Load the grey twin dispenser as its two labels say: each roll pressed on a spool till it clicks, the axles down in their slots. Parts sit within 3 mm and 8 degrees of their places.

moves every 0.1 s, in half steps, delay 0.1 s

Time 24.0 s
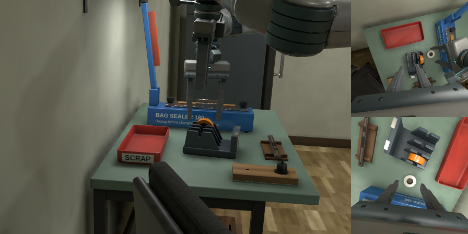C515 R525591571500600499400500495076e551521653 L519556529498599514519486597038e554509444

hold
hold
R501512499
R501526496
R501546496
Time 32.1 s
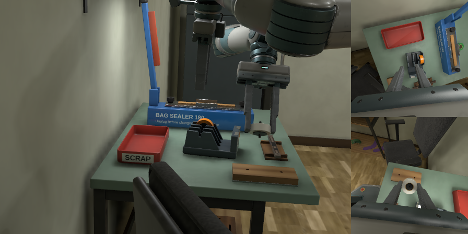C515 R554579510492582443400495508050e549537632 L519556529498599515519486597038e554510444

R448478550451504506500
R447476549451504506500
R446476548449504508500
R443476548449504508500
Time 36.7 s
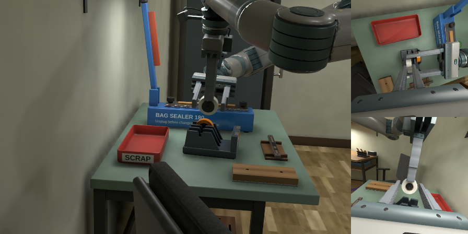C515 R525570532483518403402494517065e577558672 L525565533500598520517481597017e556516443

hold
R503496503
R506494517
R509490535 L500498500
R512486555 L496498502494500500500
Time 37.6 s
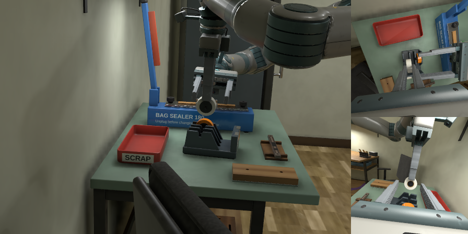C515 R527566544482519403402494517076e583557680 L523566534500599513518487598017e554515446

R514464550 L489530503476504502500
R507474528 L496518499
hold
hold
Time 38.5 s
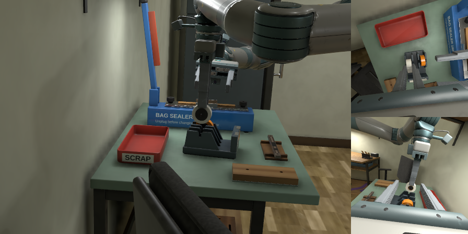C515 R528561553483518403402494517076e588554687 L521571534499600500520500598017e550515455

L503546500500502500500
L503556500
L503556500
L503548500
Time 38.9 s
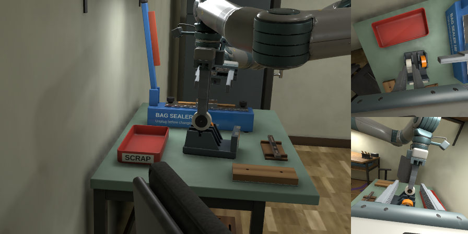C515 R528561553483518403402494517076e588554687 L521577535499600500521500598017e550518455

L503538500
L503530500e503516500
L501520499e501504499
Le501504499
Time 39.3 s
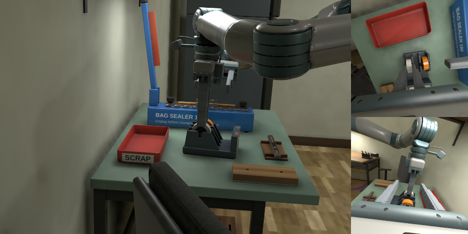C515 R528561553483518403402494517076e588554687 L521584535499600500521500598017e551522455

hold
L501502499
hold
hold
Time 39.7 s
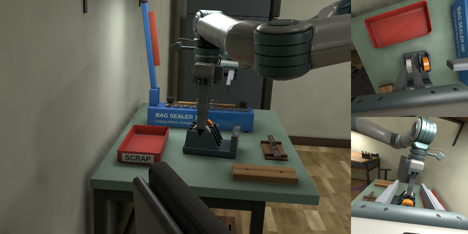C515 R528561553483518403402494517076e589554687 L521585535499600500521500598017e551522455

L501498499
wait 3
L501498499500500500521
hold
hold
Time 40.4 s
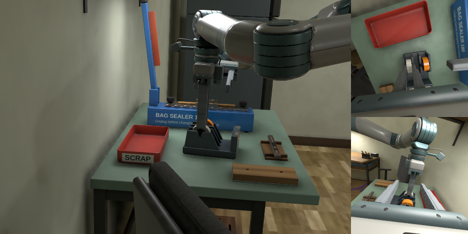C515 R528561553483518403402494517076e588554687 L521585535499600500521500598017e551522455

hold
L503496500
L503488500
L506472500
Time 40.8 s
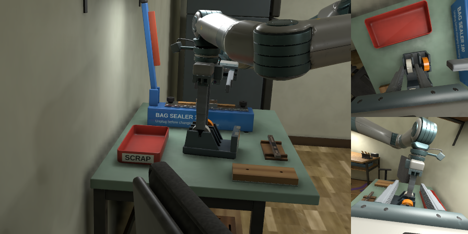C515 R528561553483518403402494517076e589554687 L521585535499600500521500598038e551522455

L507450501
L516434501
L531426501
L557430503
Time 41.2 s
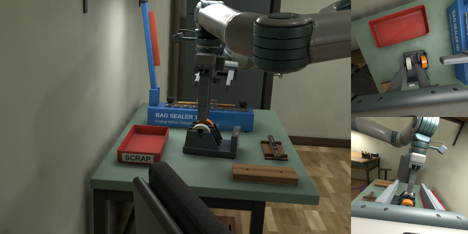C515 R528561553483518403402494517076e589554687 L522578535499600500521500598038e550519455

L585442502
L608456504
L613470503
L606480502e501490496
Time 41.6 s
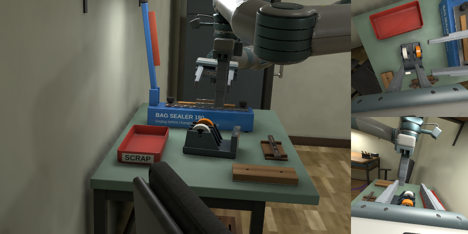C515 R528561553483518403402494517076e589554687 L535569536498600500521500598038e550515453

L585488502
L562494500
L538498500
hold
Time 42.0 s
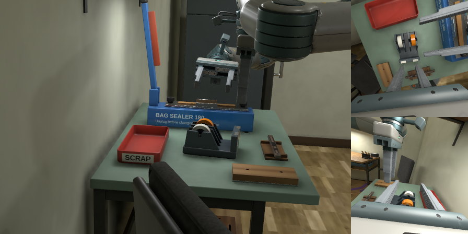C515 R528561553483518403402494517076e589554687 L548567536498600500521500598038e551513453

L508498500
hold
hold
hold
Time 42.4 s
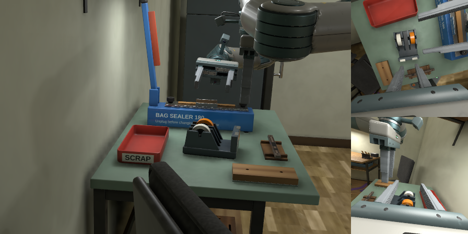C515 R528561553483518403402494517076e589554687 L549567536499600500521500598038e550513453

hold
hold
hold
hold
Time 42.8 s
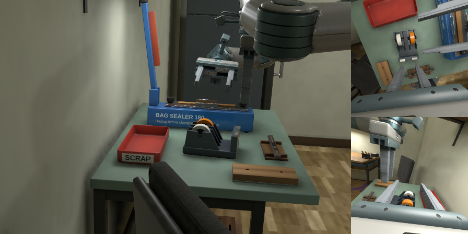C515 R528561553483518403402494517076e589554687 L549567537499600500521500598038e550513453

hold
hold
hold
hold
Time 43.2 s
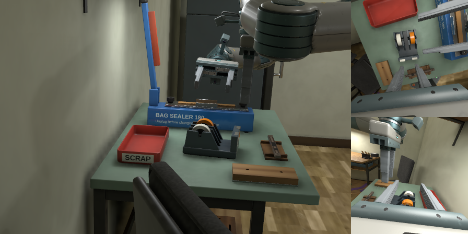C515 R528561553483518403402494517076e589554687 L549567537499600500521500598038e550513453

done
